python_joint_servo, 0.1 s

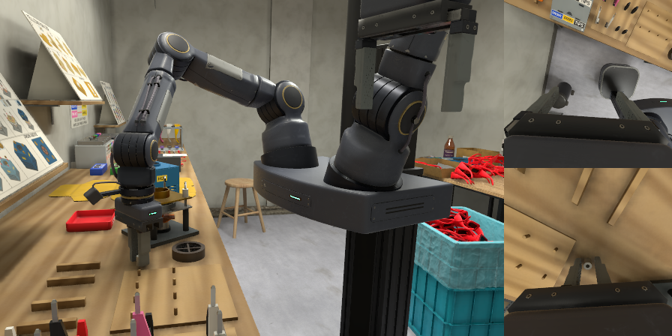R joints -5 71 19 81 -54 49 39, 510 -13 17, 0 0 -100, 31 -95 0, 24. L joints 4 -6 -25 102 -21 75 -24, 299 439 343, 0 0 -100, 0 -100 0, 110. Torso joints 582. Base. Camera 654 744 337, -46 -87 -17, -88 47 2
right.servo_j([-0.092, 1.243, 0.338, 1.413, -0.949, 0.853, 0.674])
right.gripper.move(0.024)
left.servo_j([0.065, -0.110, -0.429, 1.784, -0.366, 1.302, -0.424])
left.gripper.move(0.110)
torso.move(0.582)
base.move(0.000, 0.000, 0.000)

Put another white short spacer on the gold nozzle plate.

right.gripper.move(0.000)
